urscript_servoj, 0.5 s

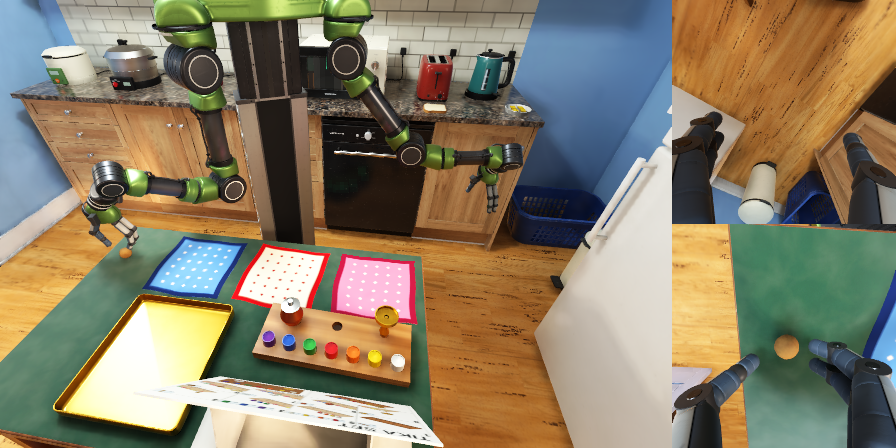R joints 65 -8 130 -27 -92 -143, 186 -554 857, 0 0 -100, 33 94 0, 54, tips 0 -36 145, 12 35 147, -12 35 147. L joints 65 32 63 -38 -110 -73, 253 740 772, 0 0 -100, -100 0 0, 126, tips 0 75 145, 12 -74 147, -12 -74 147. Torso joints 561. Base. Camera 1105 -160 1534, -74 25 -63, 32 95 0
servoj([1.1264, -0.1318, 2.2754, -0.4663, -1.6023, -2.5031]) # right
rq_move(146) # right
set_thumb([0.000, -0.036, 0.145]) # right
set_index([0.012, 0.035, 0.147]) # right
set_middle([-0.012, 0.035, 0.147]) # right
servoj([1.1319, 0.5517, 1.1070, -0.6677, -1.9184, -1.2828]) # left
rq_move(0) # left
set_thumb([0.000, 0.075, 0.145]) # left
set_index([0.012, -0.074, 0.147]) # left
set_middle([-0.012, -0.074, 0.147]) # left
set_torso([0.561])
set_base([0.000, 0.000, 0.0000])

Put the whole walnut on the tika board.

servoj([1.1297, -0.1683, 2.2118, -0.4653, -1.5105, -2.4607]) # right
set_base([0.000, 0.000, -0.0003])
